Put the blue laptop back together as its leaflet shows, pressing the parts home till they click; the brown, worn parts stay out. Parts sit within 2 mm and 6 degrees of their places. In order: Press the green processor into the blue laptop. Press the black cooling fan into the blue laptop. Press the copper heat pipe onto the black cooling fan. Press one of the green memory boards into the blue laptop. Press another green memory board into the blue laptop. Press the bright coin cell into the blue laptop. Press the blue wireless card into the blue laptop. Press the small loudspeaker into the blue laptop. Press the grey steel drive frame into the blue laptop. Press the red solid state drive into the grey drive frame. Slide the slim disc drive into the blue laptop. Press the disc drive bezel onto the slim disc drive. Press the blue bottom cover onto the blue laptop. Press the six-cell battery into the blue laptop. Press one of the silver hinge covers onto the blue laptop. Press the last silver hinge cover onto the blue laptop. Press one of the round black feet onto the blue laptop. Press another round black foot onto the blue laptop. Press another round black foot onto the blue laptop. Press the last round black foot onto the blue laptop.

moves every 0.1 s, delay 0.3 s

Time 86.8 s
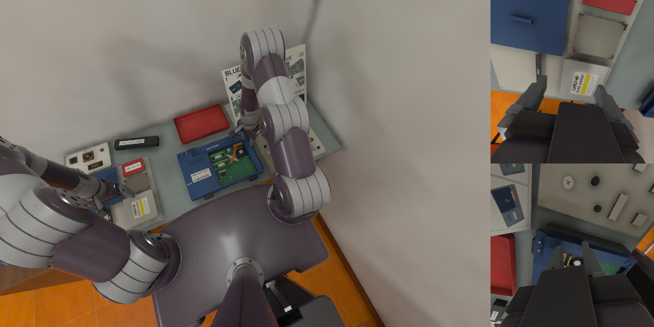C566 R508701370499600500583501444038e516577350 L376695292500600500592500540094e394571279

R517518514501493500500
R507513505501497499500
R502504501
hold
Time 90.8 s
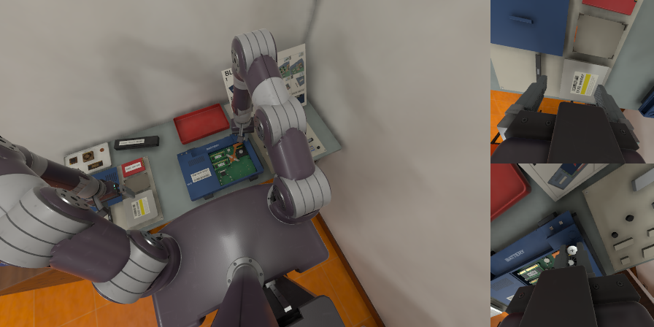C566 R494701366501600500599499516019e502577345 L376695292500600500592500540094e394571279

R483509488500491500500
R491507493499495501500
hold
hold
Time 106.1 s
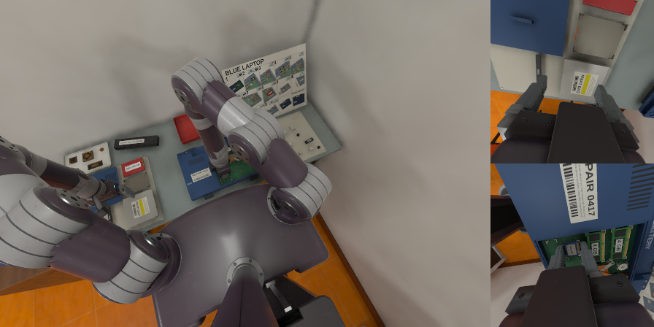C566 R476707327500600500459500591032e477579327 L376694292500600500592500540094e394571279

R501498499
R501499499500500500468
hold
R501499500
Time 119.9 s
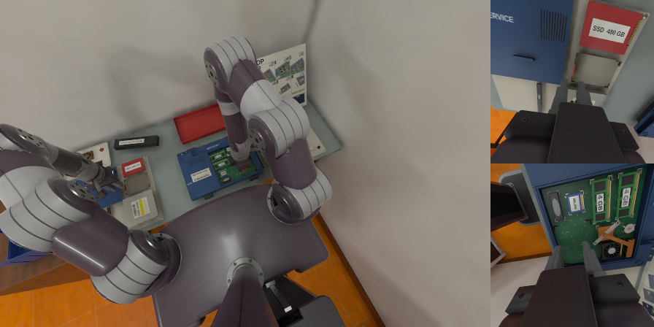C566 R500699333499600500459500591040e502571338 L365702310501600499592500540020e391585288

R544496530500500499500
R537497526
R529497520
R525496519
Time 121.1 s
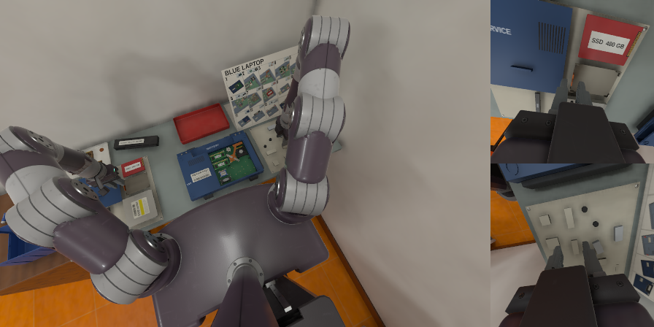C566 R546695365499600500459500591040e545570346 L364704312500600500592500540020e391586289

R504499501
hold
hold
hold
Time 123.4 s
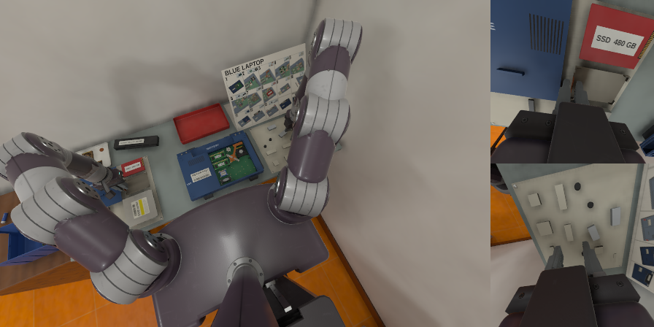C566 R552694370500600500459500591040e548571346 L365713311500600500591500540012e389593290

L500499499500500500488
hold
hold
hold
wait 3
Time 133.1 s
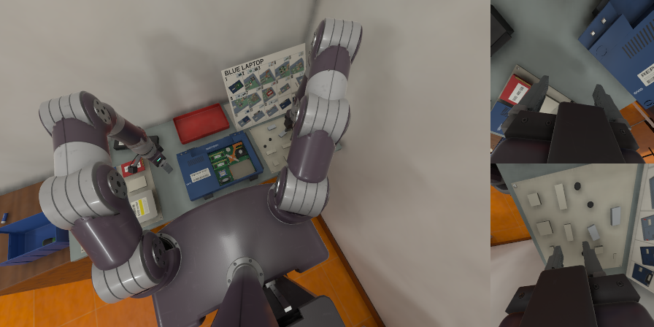C566 R552694370500600500459500591040e548571346 L402701333501600500577499436088e416581305

L447499500500517501500
L446499501501518501500
L449501500501517501500
L462509499500512501500
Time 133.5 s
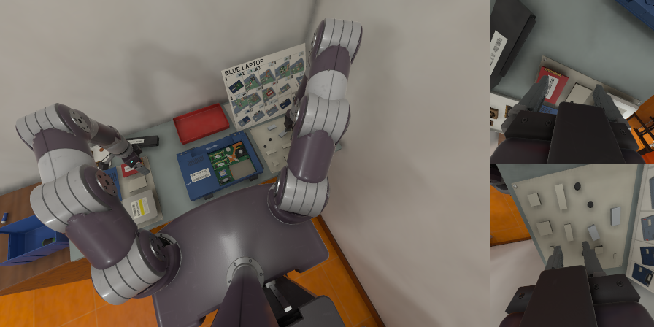C566 R552694370500600500459500591040e548571346 L380701333501600500558499419088e403587301

L476516499500508501500
L488512499
hold
hold
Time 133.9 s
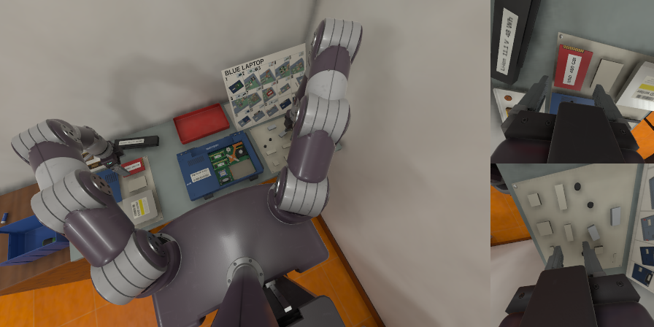C566 R552694370500600500459500591040e548571346 L363705334501600499541499409088e395597298

hold
hold
hold
hold
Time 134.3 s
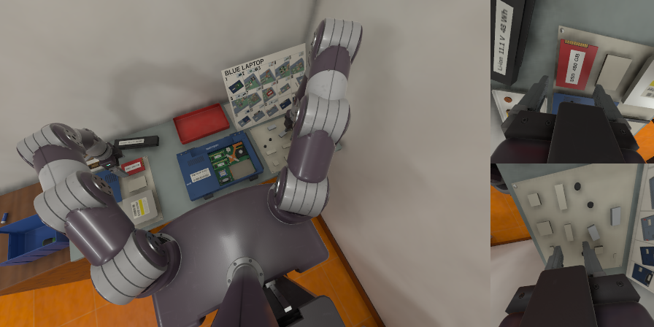C566 R552694370500600500459500591040e548571346 L362706333500600500541500409088e394598298

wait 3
L500510499500500500492
L500519499501501500500
L500519499
L500513499500500501500
L501506498
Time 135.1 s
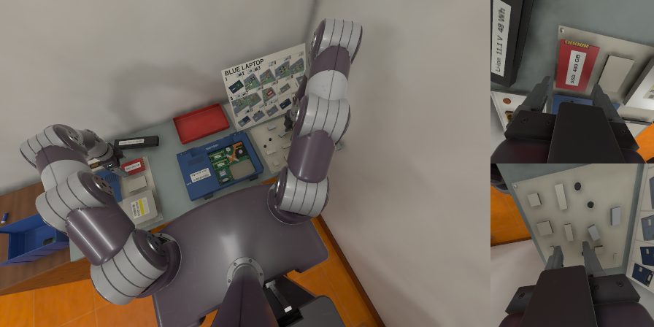C566 R552694370500600500459500591040e548571346 L362710334500600500540500408080e394602298

hold
hold
L500499500500500500485
hold
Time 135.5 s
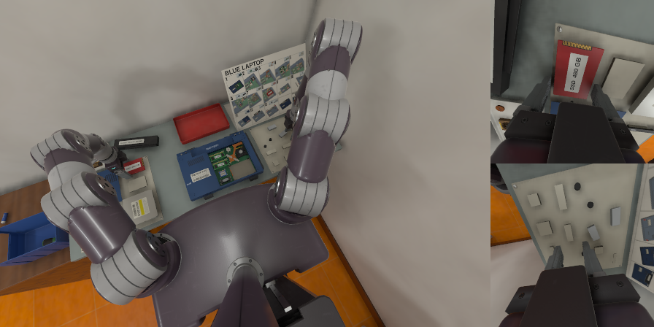C566 R552694370500600500459500591040e548571346 L362714333500600500540500408080e394605299

hold
hold
hold
L500499498501500500495
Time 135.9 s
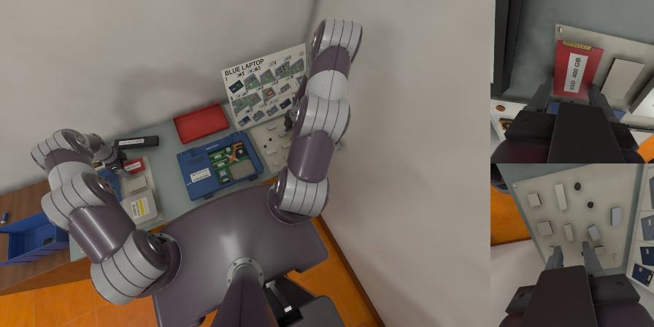C566 R552694370500600500459500591040e548571346 L362714334500600500540500408069e394605299

hold
L500499499500500500500
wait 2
L501484499
L504469499
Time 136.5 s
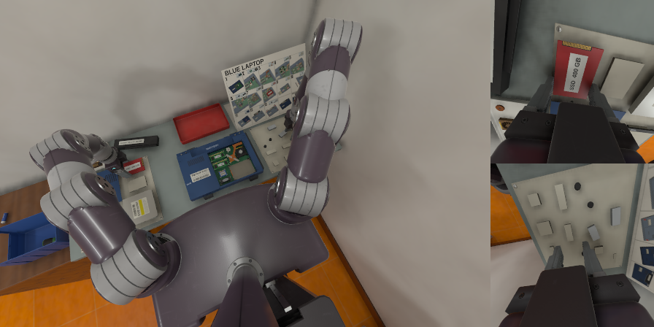C566 R552694370500600500459500591040e548571346 L362714333500600500540500408069e394605299

L517466499
L533472498
L545483497
L551493496
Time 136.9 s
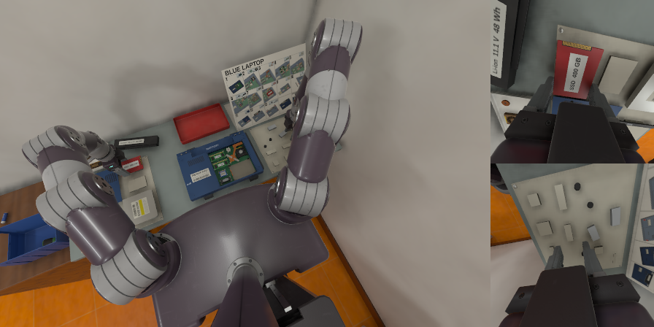C566 R552694370500600500459500591040e548571346 L364706333499600501540501408069e396594298

L554498496
L554499497
L554499497
L554499496
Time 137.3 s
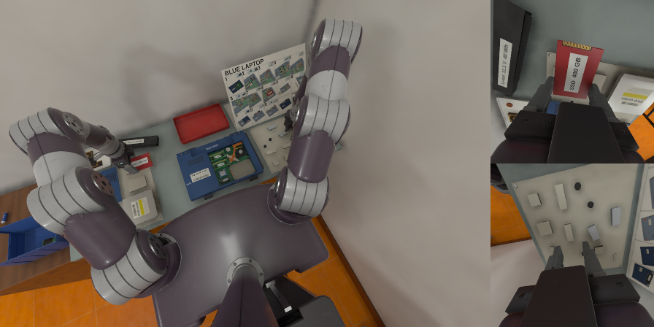C566 R552694370500600500459500591040e548571346 L383700333499600501540501408069e407583301

L554499496
L553499497
L553499497
L554499496
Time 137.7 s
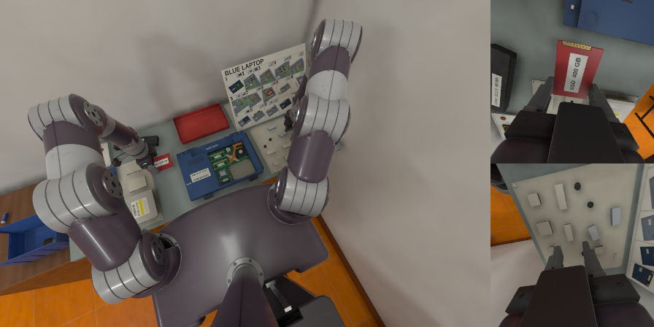C566 R552694370500600500459500591040e548571346 L406700332499600501540501408069e421579305

L554499496
L553499497
L553499496
L554499496
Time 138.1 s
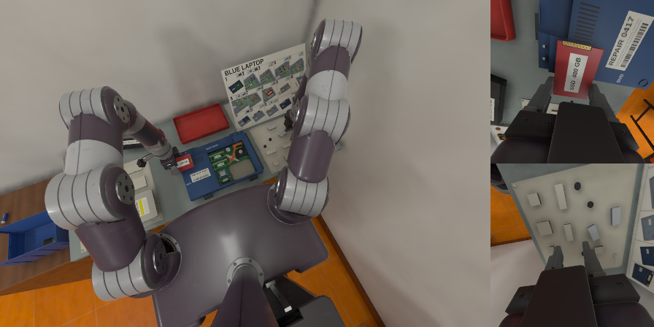C566 R552694370500600500459500591040e548571346 L429699332499600501540501408069e436577307

L553499497
L553499497
L554499497
L554499496
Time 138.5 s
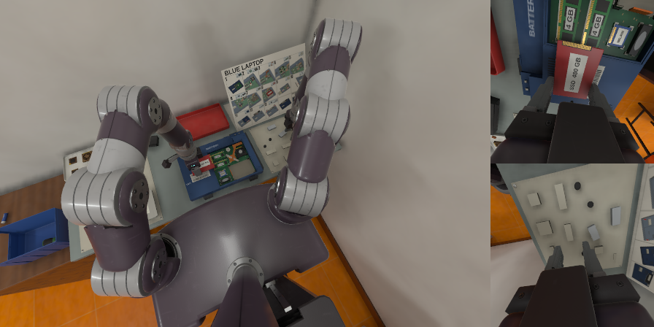C566 R552694370500600500459500591040e547571346 L452699331499600501540501408069e453576307

L554499496
L552500497
L542505497
L529509497
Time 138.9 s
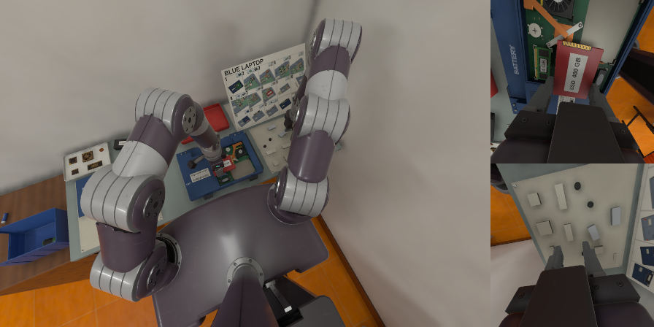C566 R552694370500600500459500591040e547571346 L475699330499600501540501408069e469578304

L515507499
hold
L500499499500500500500
hold
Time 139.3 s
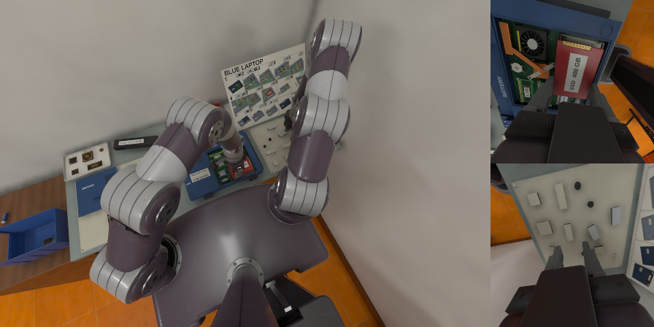C566 R551694370500600500459500591040e547571346 L491702330499600500540501408069e478582303

L500499498
hold
hold
hold
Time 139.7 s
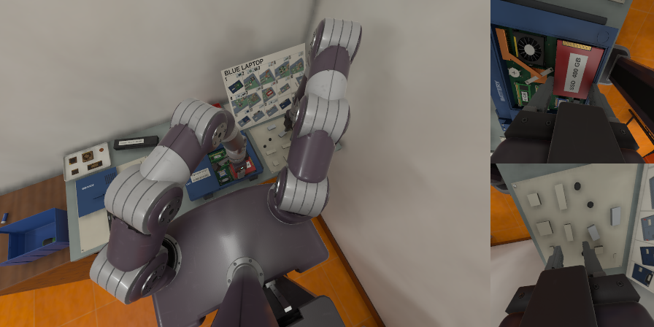C566 R552694370500600500459500591040e547571346 L492702330500600500540500408069e478582303

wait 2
L497501499497500498500
L496502499494500497500
L497501500492500496500
L499500500491500496500
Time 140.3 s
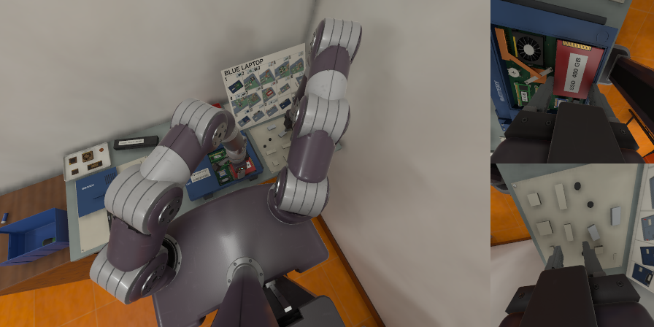C566 R551694370500600500459500591040e547571346 L491702330500600498540498408069e477582304

L500501500494500497500
L499503498
L499504498
L499504498
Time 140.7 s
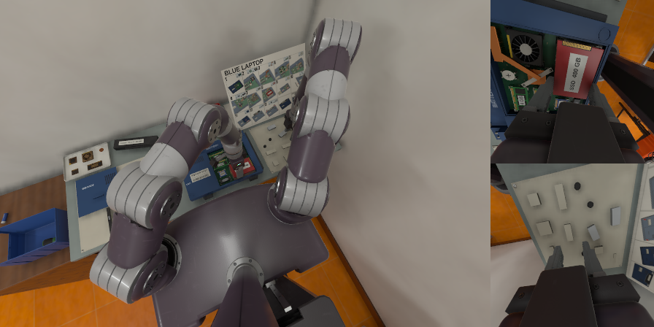C566 R552694370500600500459500591040e547571346 L491703330505599487539486409069e475585307

L499504498500500500500
hold
hold
hold
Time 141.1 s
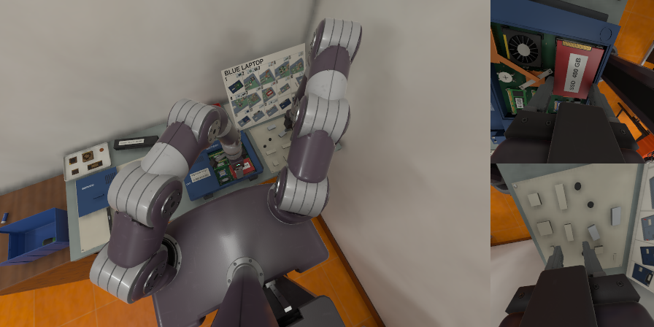C566 R552694370500600500459500591040e547571346 L491705330506599488539486409069e474587307

L499500499499500501510
L499500499499500501505
hold
L500496498500500500500
L501491499501500500500
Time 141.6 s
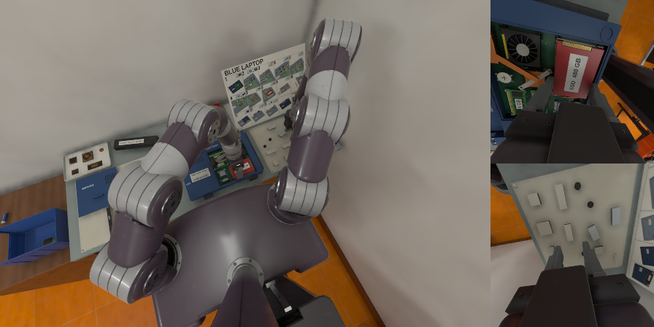C566 R552694370500600500459500591040e547571346 L490705330506599487540486409079e474587307

L505492501504500501500
L510497503508500503460
L512502504509500504460
L511505504508500503460
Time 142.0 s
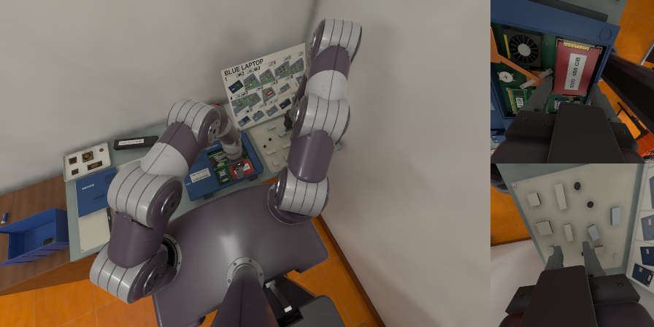C566 R552694370500600500459500591040e547571346 L491703330505599488540487409074e475585306

L506508502505500501466
L502510499
L500510499
L499513498500500500500
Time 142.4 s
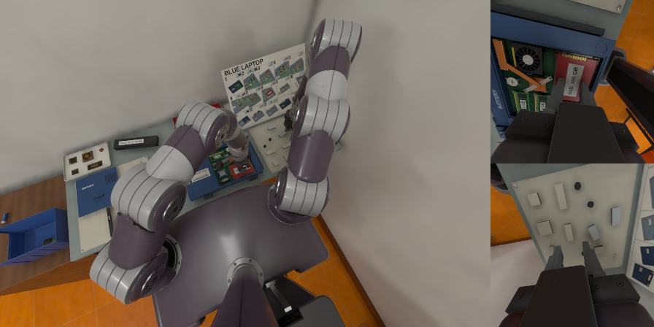C566 R551694370500600500459500591040e547571346 L496705332501600500540499408001e480586304

L499513498
hold
hold
hold
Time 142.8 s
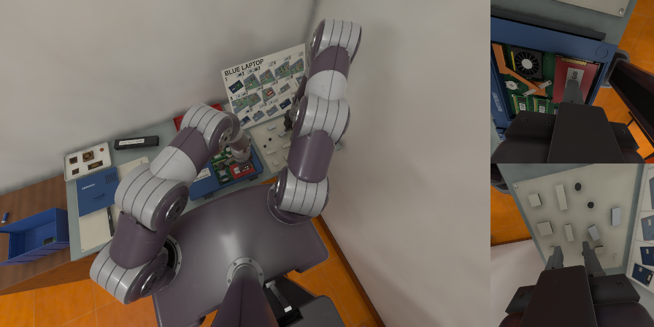C566 R552694371500600500459500591040e547571348 L496706334500600501540501408000e481587305

L499504498
L499495498
L499484498
L499475498
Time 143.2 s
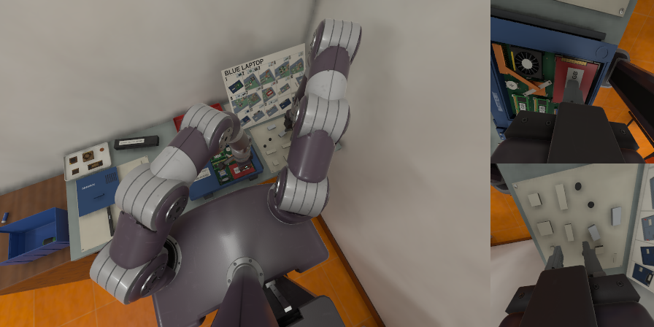C566 R552694371500600500459500591040e547571347 L496706333500600501540501408000e481587305

L499475498
L500480499
L500488499
hold
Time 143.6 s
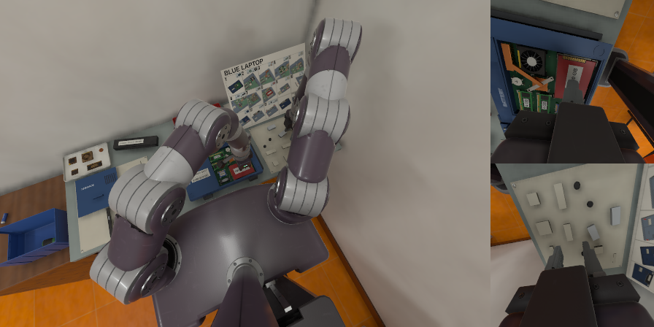C566 R551694370500600500459500591040e547570346 L496699332501600501540500408000e479579301

hold
hold
hold
hold
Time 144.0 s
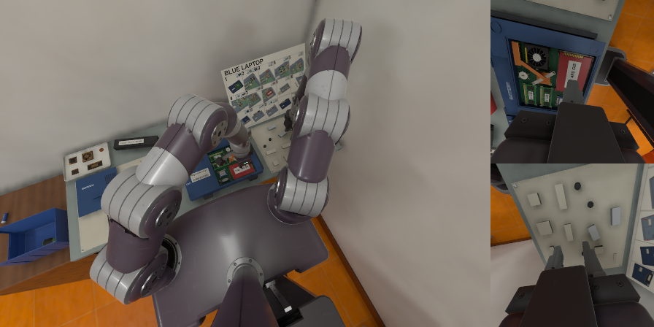C566 R552694370500600500459500591040e547571346 L496695332501600500540500408000e479577301

R499499498
L499500499
hold
L499499498
L499499498
hold
B500504500
B500516500
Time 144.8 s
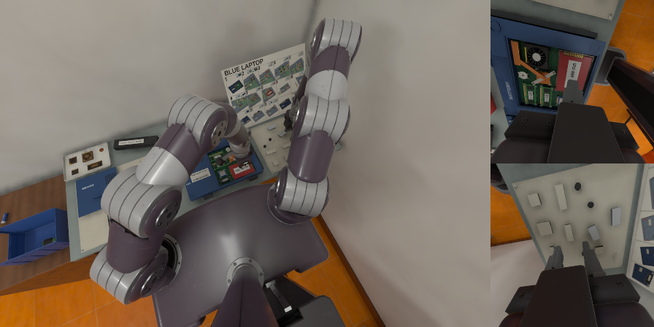C566 R551694370500600500459500591040e547571346 L496695332501600500540500408000e479577301

R498498498 B500532501
B500544502
B500549502
B500545501
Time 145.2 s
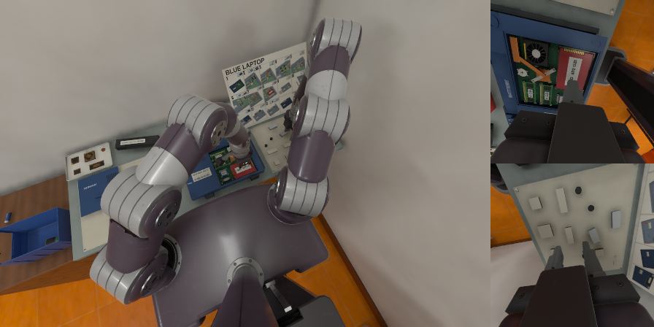C566 R549695369499600500459500591040e543570345 L494695331500600500540500408000e475577299

B500534501
B500518501
hold
hold
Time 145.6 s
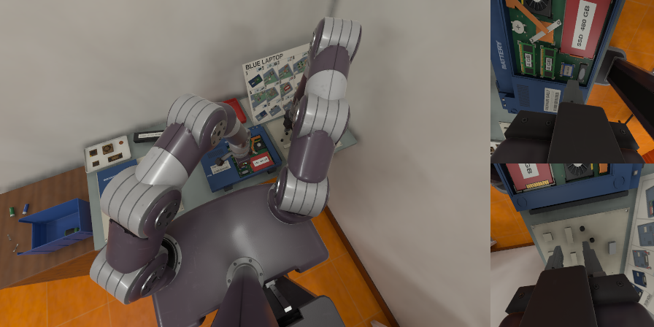C566 R553693370500600500459500591040e550571347 L497695333502600501540500408000e482577302

hold
hold
hold
R490498495500500500460 L493499495500497500540
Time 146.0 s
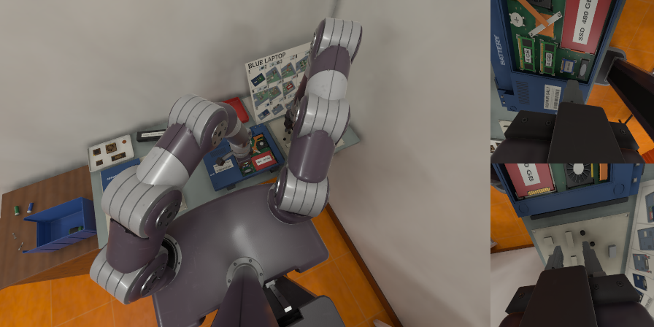C566 R551694369499600500459500591040e546571346 L495695332500600500540500408000e478577300

R483500493499500501500 L488500491500493500500
R475501490499500502500 L480501486500489500500
R466501487499500503500 L473501483500486500500
R457500484499500504500 L467501479500483500500
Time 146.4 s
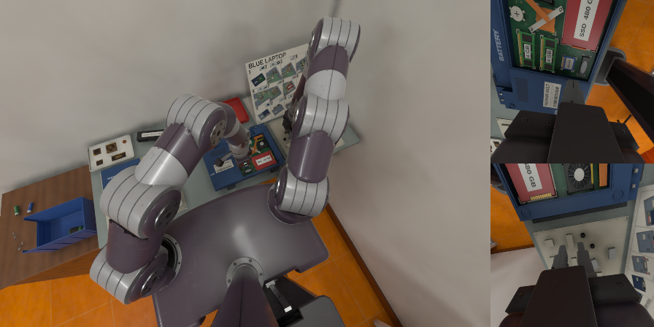C566 R548694368499600499459500591000e545570346 L493695330501600500545500410031e478576301

R450500481498500504500 L464502476500482500500
R447500481498500505500 L463502476500481501500
R447501481498501505500 L463502476500481501500
R447501482498501505500 L464502476500481500500
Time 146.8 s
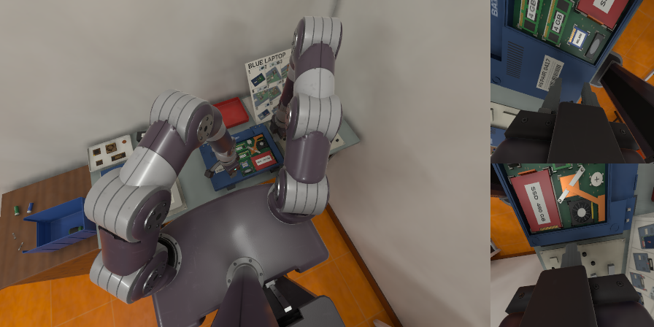C566 R530695362495600497459500591000e533570346 L480696322501600501565500424040e471573300

R447501481498500505500 L464502477499481500500
R446501481498500506500 L464502476499481500500
R446500481499500506500 L464502476500481500500
R446500481499500506500e466504487 L463502475500481500500
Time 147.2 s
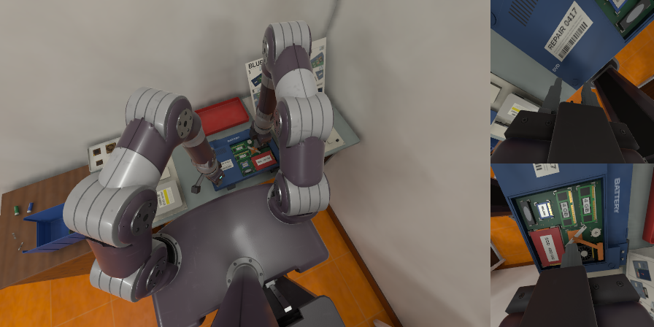C566 R507696354488599494460501592000e518571342 L465697312501600500584500446040e461571299

R446500481498500505500e466504489 L463502474500481501500
R446501482498500505500 L464503475499481501500
R446501483498500506500 L465503476499481501500
R447500482498500506500 L465503476500481501500
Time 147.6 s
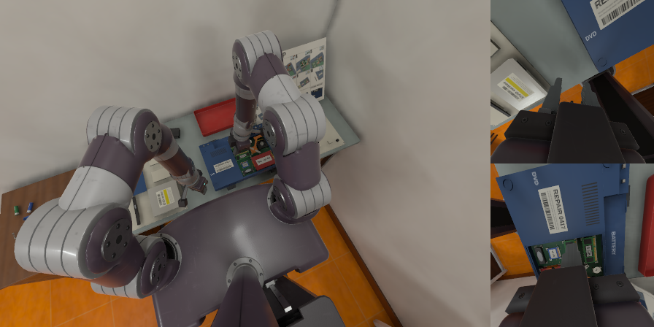C566 R484696346482598492460500592000e503572336 L449697302501600501596499472040e448571290

R447500481498500506500 L465503476500481501500
R446500481498500506500 L465503475500481500500
R446501482498501506500 L464502476500481501500
R446501482498501505500 L464502476499481501500
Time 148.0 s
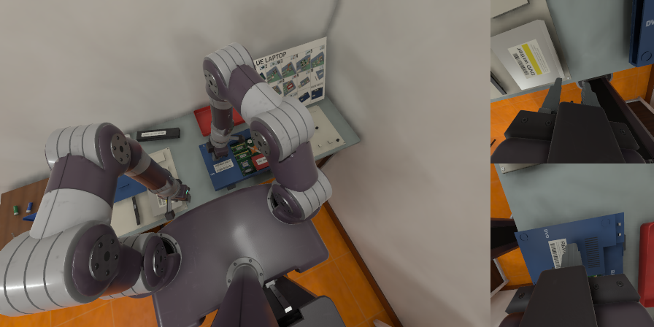C566 R461697337475596489460500592000e490575328 L434699292501600500600499501040e436573281

R446500483498500505500 L467504477499481501500
R446500483498500506500 L473509481499484501500
R447500482498500506500 L481513485499489501500
R446500482498500506500 L490510492
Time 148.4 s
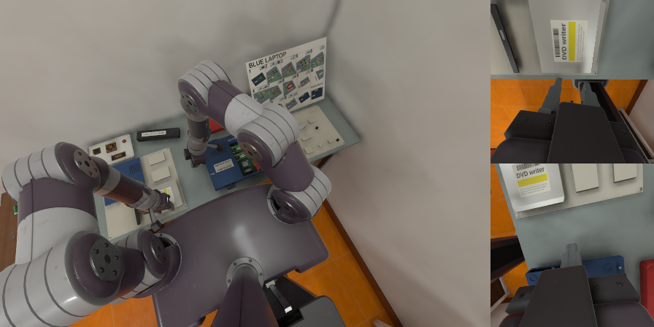C566 R438698329469594486460500592000e478579321 L418700283501600501595498530040e425574272

R446500483498500506500 L498503497500499501500
R446500483498500506500 L501500499
R449501483499501506500 L501499500500500501500
R459508486499501505500
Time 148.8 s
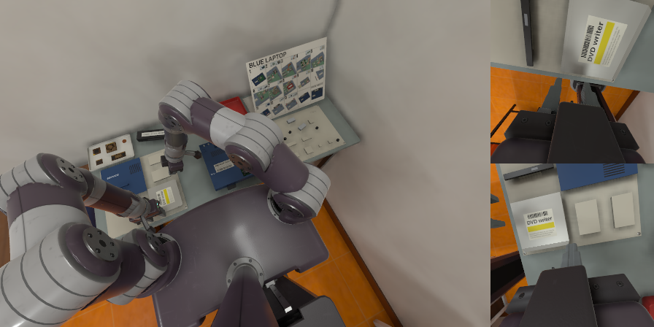C566 R415699321463591483460501592000e469586314 L413704279501600500592499539040e420577270

R472514491
R487509496
R496502499500500502500
hold
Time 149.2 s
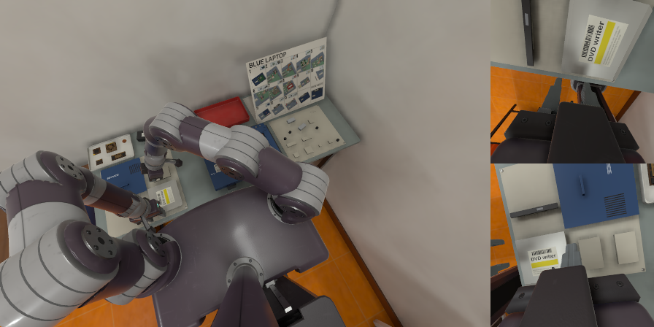C566 R398703315459589482461500592000e462596310 L413704279500600500592500539040e420577272

hold
hold
L501500499
R502499501
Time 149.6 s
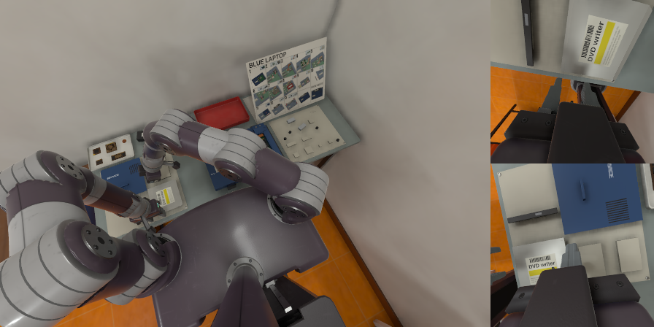C566 R396704314457589482461500592000e461598309 L413704279500600500592500539040e419577272

R502499502
R502499501
hold
hold
hold
